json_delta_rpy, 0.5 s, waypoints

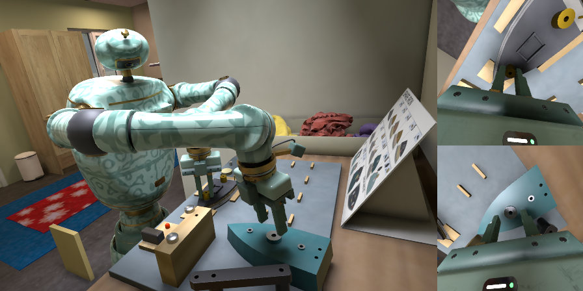R 680 -240 905, 8 15 -99, 87 -50 0, 44. L 439 -106 862, 0 -1 -100, 88 48 -1, 21. Base. Camera 824 -658 1226, -48 82 -31, 88 46 -13

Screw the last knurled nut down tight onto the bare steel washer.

{"right": {"position": {"x": 0.3, "y": 0.2, "z": -0.4}}, "left": {"position": {"x": -0.6, "y": 0.8, "z": -1.7}, "rotation": {"roll": 0.5, "pitch": 0.1, "yaw": -67.6}, "grip": 0.10}}
